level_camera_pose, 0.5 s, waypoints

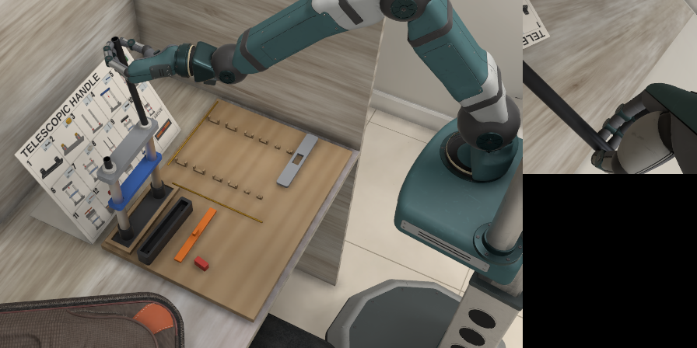R -276 933 1047, -70 -1 72, -72 9 -69, 10, tips 14 33 124, 21 58 125, 4 58 125. Base. Camera 1456, 0 79 62, 100 -1 0
R431733512430499572428509431010t500500500i500500500m500500500 B500500500

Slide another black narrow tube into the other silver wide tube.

R436733511431491572428502431000t501515495i499492497m500494497
